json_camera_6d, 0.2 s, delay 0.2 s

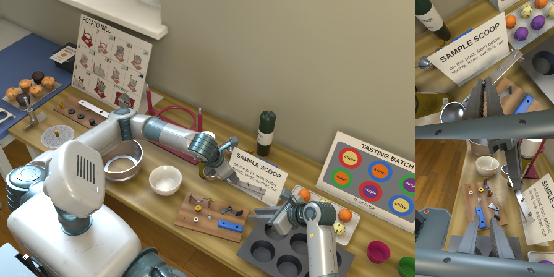R 155 247 1374, -59 15 80, 62 -55 56, 23. L 93 138 1497, 41 43 80, 49 63 -60, 6. Base. Camera 1317, 1 -69 -72
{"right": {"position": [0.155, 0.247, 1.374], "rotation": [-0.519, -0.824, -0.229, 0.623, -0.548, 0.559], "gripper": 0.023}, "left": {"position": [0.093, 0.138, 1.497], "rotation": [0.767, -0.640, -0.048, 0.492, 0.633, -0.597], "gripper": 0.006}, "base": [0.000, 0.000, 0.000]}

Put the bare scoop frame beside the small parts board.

{"right": {"position": [0.140, 0.249, 1.376], "rotation": [-0.647, -0.740, -0.184, 0.528, -0.609, 0.591], "gripper": 0.023}, "left": {"position": [0.091, 0.185, 1.545], "rotation": [0.766, -0.641, -0.049, 0.491, 0.633, -0.598], "gripper": 0.000}, "base": [0.000, 0.000, 0.000]}
